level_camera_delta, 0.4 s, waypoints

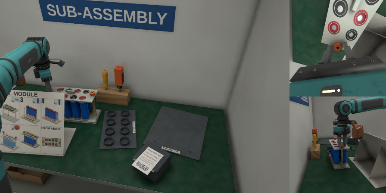R -470 621 931, -1 100 1, 47 1 -88, 35. Camera 1587, 1 58 82, 100 -2 0

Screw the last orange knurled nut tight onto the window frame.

R500500501500472499465
